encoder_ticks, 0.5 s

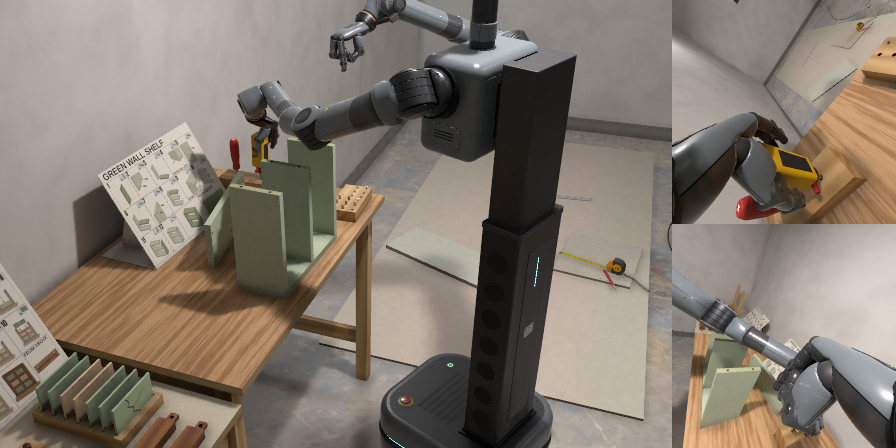R joints 59 57 -35 118 102 -61 2, 501 9 464, -11 33 -94, 36 89 28, 0, tips 24 44 81, 24 48 124, 6 44 75, -13 41 67. L joints 56 28 -41 56 73 -56 -55, 744 126 180, 24 9 -97, -31 95 1, 70, tips 17 -4 123, 28 -90 124, 6 -90 125, -16 -90 121. Torso joints 739. Base. Camera -917 1517 1092, 61 -63 -48, -72 -69 -1
2714,2696,1652,3395,3208,1356,2073,0,24,44,81,24,48,124,6,44,75,-13,41,67,2683,2365,1581,2686,2880,1406,1419,70,17,-4,123,28,-90,124,6,-90,125,-16,-90,121,739,0,0,2048

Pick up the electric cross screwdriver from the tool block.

2714,2696,1653,3394,3209,1356,2073,0,23,44,81,23,48,124,6,43,76,-13,40,67,2695,2331,1580,2607,2893,1431,1366,70,17,-3,123,27,-90,124,6,-90,125,-17,-91,121,739,0,0,2048
